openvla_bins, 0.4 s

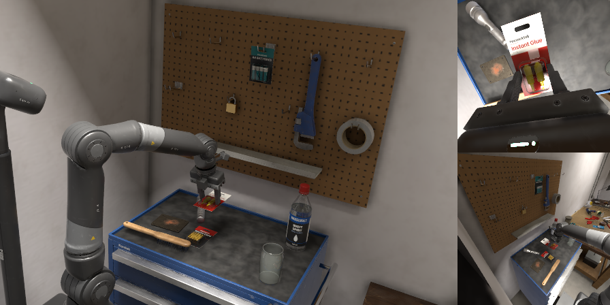R -66 160 1536, 7 80 59, 88 23 -41, 53. Camera 871, 8 -93 -36

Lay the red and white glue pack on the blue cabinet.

155 199 136 128 128 128 114
